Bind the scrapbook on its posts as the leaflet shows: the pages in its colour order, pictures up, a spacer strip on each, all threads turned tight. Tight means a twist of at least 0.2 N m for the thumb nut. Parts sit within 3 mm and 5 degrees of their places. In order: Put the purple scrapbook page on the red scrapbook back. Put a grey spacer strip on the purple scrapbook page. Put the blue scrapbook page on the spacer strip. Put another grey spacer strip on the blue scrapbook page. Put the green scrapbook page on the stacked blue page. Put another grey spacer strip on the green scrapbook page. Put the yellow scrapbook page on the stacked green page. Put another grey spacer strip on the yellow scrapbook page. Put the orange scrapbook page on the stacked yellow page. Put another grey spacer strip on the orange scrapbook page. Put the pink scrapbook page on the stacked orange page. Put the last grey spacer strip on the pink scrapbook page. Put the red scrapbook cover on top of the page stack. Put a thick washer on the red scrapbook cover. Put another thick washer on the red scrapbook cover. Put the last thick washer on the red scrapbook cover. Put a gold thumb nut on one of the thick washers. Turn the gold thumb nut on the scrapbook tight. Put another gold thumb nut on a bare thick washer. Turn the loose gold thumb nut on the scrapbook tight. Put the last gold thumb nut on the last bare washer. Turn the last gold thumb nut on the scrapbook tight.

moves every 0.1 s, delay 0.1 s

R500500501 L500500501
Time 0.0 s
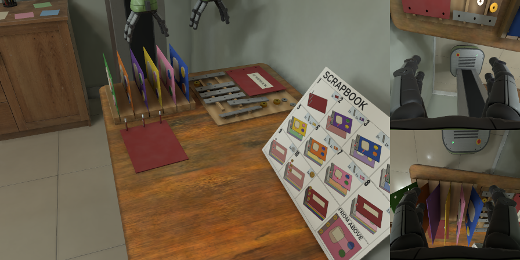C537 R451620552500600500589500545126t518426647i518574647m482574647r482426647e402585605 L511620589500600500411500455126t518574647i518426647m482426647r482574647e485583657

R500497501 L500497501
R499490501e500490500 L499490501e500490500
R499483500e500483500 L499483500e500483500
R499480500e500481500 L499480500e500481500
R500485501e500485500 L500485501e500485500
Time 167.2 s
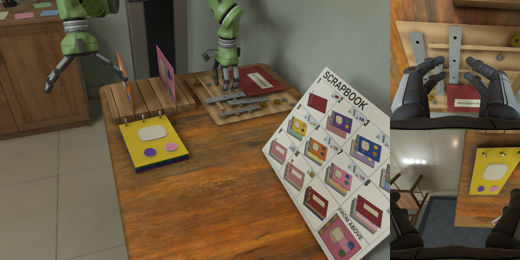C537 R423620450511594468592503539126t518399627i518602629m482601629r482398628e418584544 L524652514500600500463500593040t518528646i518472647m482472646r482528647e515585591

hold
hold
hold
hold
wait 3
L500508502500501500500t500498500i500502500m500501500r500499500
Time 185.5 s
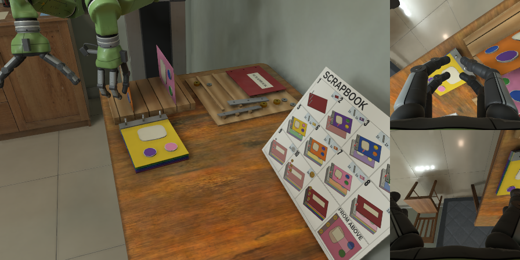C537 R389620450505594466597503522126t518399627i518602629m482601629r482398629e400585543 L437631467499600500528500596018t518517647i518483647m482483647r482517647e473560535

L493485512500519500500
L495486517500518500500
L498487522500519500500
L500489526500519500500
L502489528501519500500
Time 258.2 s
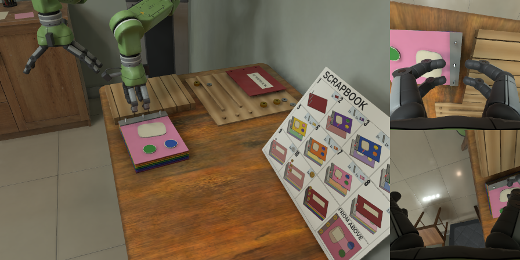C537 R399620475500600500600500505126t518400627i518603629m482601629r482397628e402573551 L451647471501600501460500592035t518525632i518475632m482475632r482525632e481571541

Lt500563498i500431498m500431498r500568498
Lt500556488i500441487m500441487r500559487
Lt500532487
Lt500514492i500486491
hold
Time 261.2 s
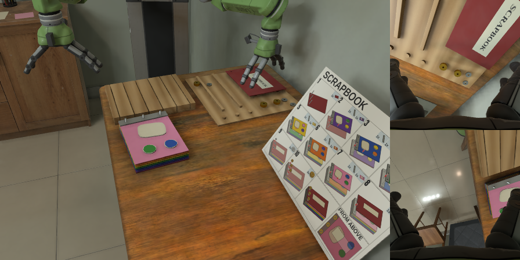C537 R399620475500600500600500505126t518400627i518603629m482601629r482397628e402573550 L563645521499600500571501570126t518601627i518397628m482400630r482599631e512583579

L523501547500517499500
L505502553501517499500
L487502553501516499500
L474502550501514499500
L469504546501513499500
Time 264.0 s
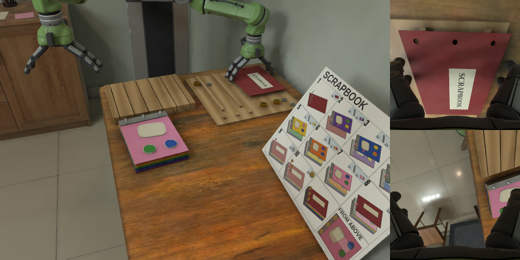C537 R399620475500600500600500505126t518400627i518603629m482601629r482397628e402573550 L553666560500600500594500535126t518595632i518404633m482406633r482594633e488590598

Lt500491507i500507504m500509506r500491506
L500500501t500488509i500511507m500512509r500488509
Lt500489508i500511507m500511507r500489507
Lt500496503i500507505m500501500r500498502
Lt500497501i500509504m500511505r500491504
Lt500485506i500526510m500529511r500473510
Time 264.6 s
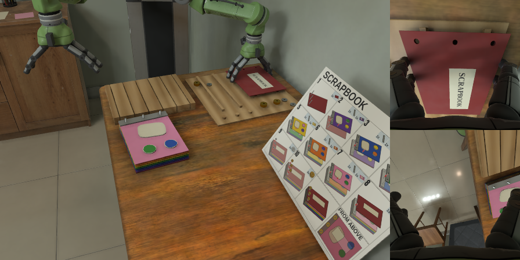C537 R399620475500600500600500505126t518400627i518603629m482601629r482397628e402573550 L553666560500600500594500535126t518586639i518411638m482411638r482587639e488590598

Lt500473509i500543512m500547513r500454512
Lt500469510i500548512m500552512r500449511
Lt500470509
hold
hold
L500490501e499491501
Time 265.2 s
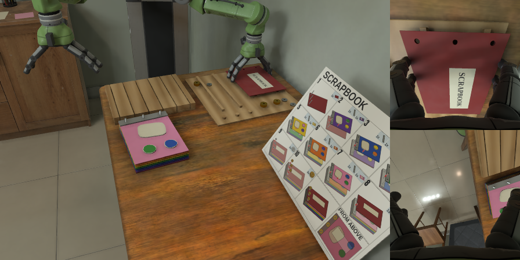C537 R399620475500600500600500505126t518400627i518603629m482601629r482397628e402573550 L553666560500600500594500535126t518584640i518414639m482414639r482585640e488590598

L501479499e500491501
L509473488e509497496
L516477477e521503490
L525484466e534503481
L530493458e540503474
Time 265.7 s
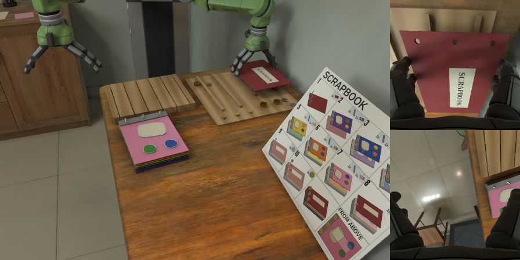C537 R399620475500600500600500505126t518400627i518603629m482601629r482397628e402572551 L558656553500600500594500535126t518584640i518414639m482414639r482584640e491588596

Re500499500 L528497452e541503471
L521497450499499500500
L505496450
L488495451i500546511m500550511r500452510
L472495456
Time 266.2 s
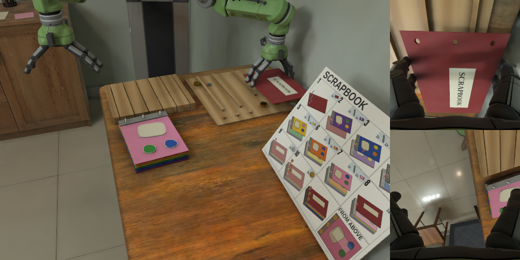C537 R399620475500600500600500505126t518400627i518603629m482601629r482397628e402572551 L567655528499600501593500536126t518584640i518414639m482414639r482584640e511589582

L461495462
L455496468
L453496472
L451496475499499501500
L449496478
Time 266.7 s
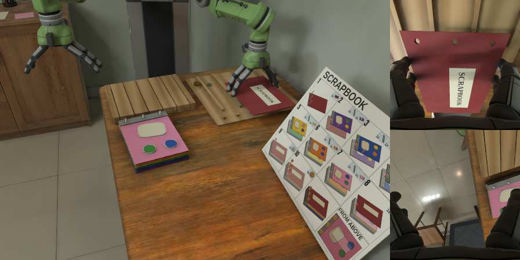C537 R399620475500600500600500505126t518400627i518603629m482601629r482397628e402572551 L546652508501600500593499536126t518584640i518414639m482414639r482584640e510587577

L447496482
L446496485
L445496488
L445496489
L446496487
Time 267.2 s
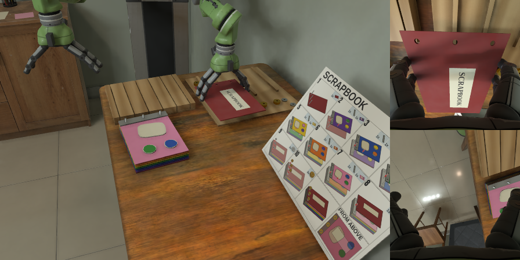C537 R399620475500600500600500505126t518400627i518603629m482601629r482397628e402572551 L519651499500600500593500537126t518584640i518414639m482414639r482584640e505585575

L447496484
L448495480500499501500
L451495476
L453495472
L454495469
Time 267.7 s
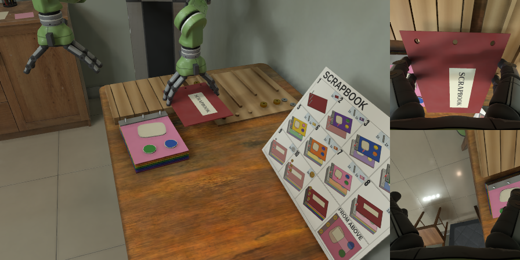C537 R399620475500600500600500505126t518400627i518603629m482601629r482397628e402572551 L489649486500600501592499538126t518584640i518414639m482414639r482584640e499582562

L456495466
L458494465
L459494464
L461497465
L467506470
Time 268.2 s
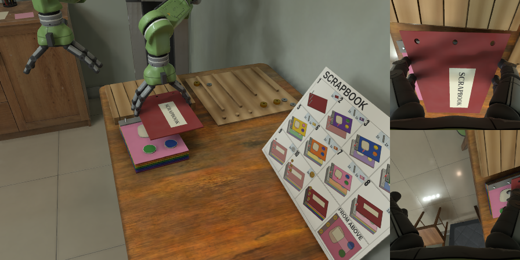C537 R399620475500600500600500505126t518400627i518603629m482601629r482397628e402572551 L469647469500600501592499538126t518584640i518414639m482414639r482584640e490576545

L475516478
L486521488
L496519496
L502511501i500545511m500551511r500453510
L502503501
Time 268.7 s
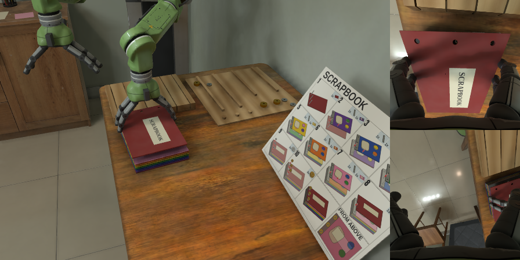C537 R399620475500600500600500505126t518400627i518603629m482601629r482397628e402572551 L460655460500600501593500538126t518584640i518414639m482414639r482584640e483572532

hold
hold
L501500501499499500500
hold
L501499502
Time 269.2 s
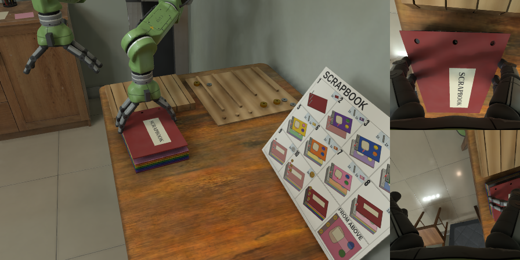C537 R399620475500600500600500505126t518400627i518603629m482601629r482397628e402572551 L460656460500600500592500539126t518584640i518414639m482414639r482584640e483573532

hold
hold
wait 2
L502499501500501500500
L502500502
L502499502
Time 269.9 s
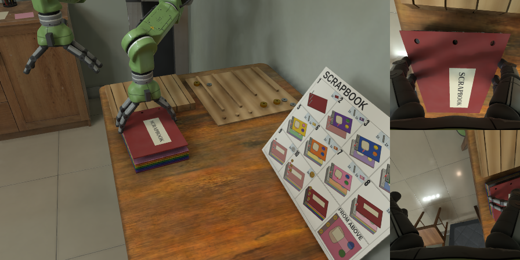C537 R399620475500600500600500505126t518400627i518603629m482601629r482397628e402572551 L460656460500600500592501538126t518584640i518414639m482414639r482584640e483573532

L501499502
L501500501
L501502501
L501502501
L500503501
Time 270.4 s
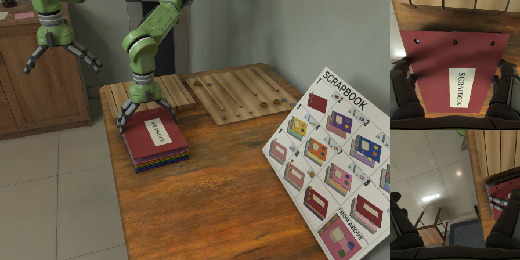C537 R399620475500600500600500505126t518400627i518603629m482601629r482397628e402572551 L460656461500600500593500538126t518584640i518414639m482414639r482584640e484573532

L500504501i500544511m500552511
L500505502
L501504502
L501503502
L500501501
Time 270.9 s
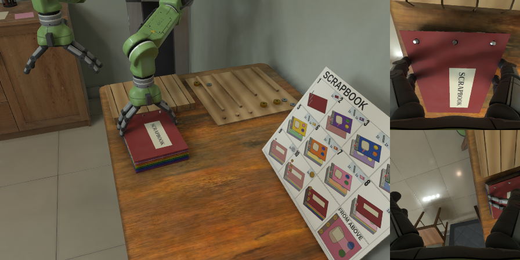C537 R399620475500600500600500505126t518400627i518603629m482601629r482397628e402572551 L460659461500600500593500538126t518584640i518414639m482414639r482584640e483574532

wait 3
Lt500486506i500522509m500526510r500477509
L501499501t500499500i500500501m500500501r500500501
Lt500501499i500499499m500499499r500501499
Lt500501499i500499499m500499499r500501499
Lt500502498i500499498m500499498r500501498
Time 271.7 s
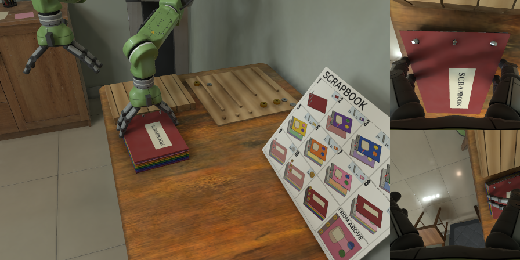C537 R399620475500600500600500505126t518400627i518603629m482601629r482397628e402572551 L460660461500600500592500538126t518586639i518411638m482411638r482587639e483574532

Lt500502498i500498498m500498498r500502498
Lt500510492i500491494m500491494r500509494
Lt500509493i500491494r500509494
Lt500506495i500495497m500495497r500507496
hold
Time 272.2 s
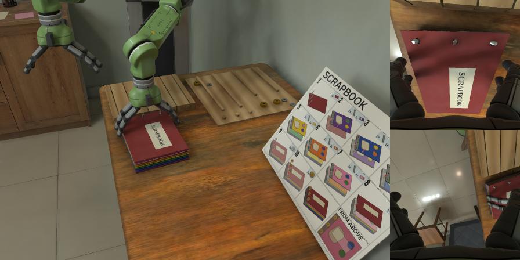C537 R399620475500600500600500505126t518400627i518603629m482601629r482397628e402572551 L460660461500600500593501538126t518594632i518405633m482405633r482594634e483574532

L500494501t500500501r500501500
L500485501
L500479502
L501479502
L501485502
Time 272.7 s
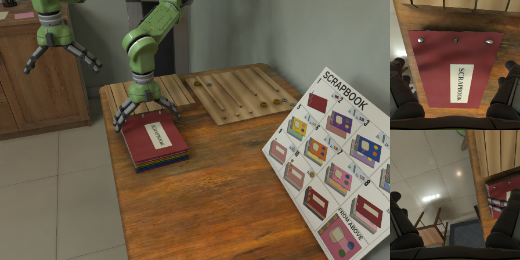C537 R399620475500600500600500505126t518400627i518603629m482601629r482397628e402572551 L460654461500600499593501538126t518596632i518404633m482404632r482596633e484573533

L501493501
hold
hold
L501499501
Lt500499501i500501501m500502501r500499501
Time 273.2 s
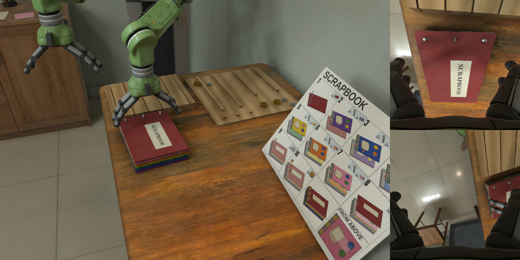C537 R399620475500600500600500505126t518400627i518603629m482601629r482397628e402572551 L460651461500600500593501538126t518596632i518404633m482404632r482596633e484572533

Lt500494505i500506505m500507505r500493505
Lt500486510i500514510m500514510r500486509
Lt500481512i500519512m500519512r500481512
Lt500484510i500517510m500517510r500483510
hold
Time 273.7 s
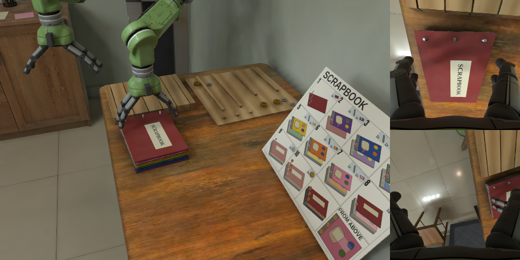C537 R399620475500600500600500505126t518400627i518603629m482601629r482397628e402572551 L460651461500600500593501538126t518578644i518421644m482421644r482580644e484572533

hold
hold
hold
L506498509499496499500t500495500i500506500m500507500r500494500
L512496519499492498500t500489500i500511500m500512500r500489500
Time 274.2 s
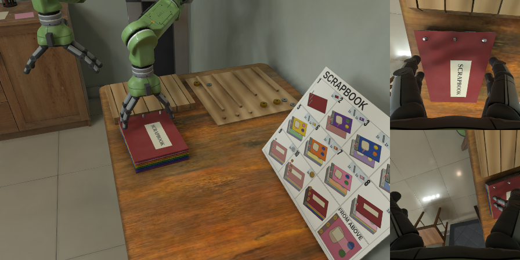C537 R399620475500600500600500505126t518400627i518603629m482601629r482397628e402572551 L461651462500600499592500540126t518573647i518427647m482427646r482573647e484573535

L518495529498488497500t500489500i500512500m500512500r500489500
L523494535498485496500t500491500i500511500m500512500r500490500e513515538
L526494540498483495500t500493500i500511500m500512500r500489500
L527494541498482495500t500494500i500511500m500512500r500489500
L528495542498481494500t500494500i500511500m500512500r500490500
